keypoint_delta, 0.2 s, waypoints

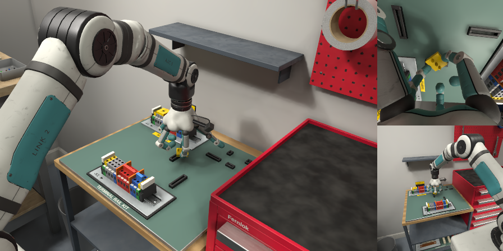R -9 598 874, -1 100 1, -100 -1 0, 104, tips 0 -126 121, 19 -8 148, 16 22 108, -16 22 108, -29 -8 150. Base. Camera 650, 1 50 86, 100 -3 0

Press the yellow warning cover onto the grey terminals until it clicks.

R496502504485498550515500452t500501501i493501497m500500500r500500500l506501498 B500500500
